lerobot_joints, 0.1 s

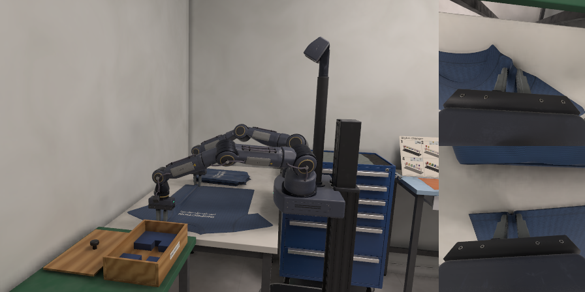R joints 14 77 2 34 -25 66 -94, 668 -321 15, 0 -1 -100, -100 0 0, 18. L joints 16 78 13 33 -35 68 -91, 669 313 14, 0 0 -100, 100 0 0, 18. Torso joints 573. Base. Camera 164 1645 614, 18 -97 -17, -98 -19 2
{"right_j1.pos": 13.7, "right_j2.pos": 77.3, "right_j3.pos": 2.5, "right_j4.pos": 33.9, "right_j5.pos": -24.5, "right_j6.pos": 65.7, "right_j7.pos": -93.5, "right_grip.pos": 17, "left_j1.pos": 16.0, "left_j2.pos": 78.4, "left_j3.pos": 13.0, "left_j4.pos": 33.0, "left_j5.pos": -35.0, "left_j6.pos": 67.9, "left_j7.pos": -90.6, "left_grip.pos": 17, "t1.pos": 572.6, "forward.pos": 0.0, "left.pos": 0.0, "turn_left.pos": 0.0}

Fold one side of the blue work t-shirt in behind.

{"right_j1.pos": 14.0, "right_j2.pos": 78.1, "right_j3.pos": 2.7, "right_j4.pos": 32.6, "right_j5.pos": -24.3, "right_j6.pos": 66.5, "right_j7.pos": -94.0, "right_grip.pos": 14, "left_j1.pos": 16.0, "left_j2.pos": 78.7, "left_j3.pos": 13.0, "left_j4.pos": 32.7, "left_j5.pos": -35.0, "left_j6.pos": 67.8, "left_j7.pos": -90.7, "left_grip.pos": 14, "t1.pos": 572.3, "forward.pos": 0.2, "left.pos": -0.2, "turn_left.pos": 0.0}
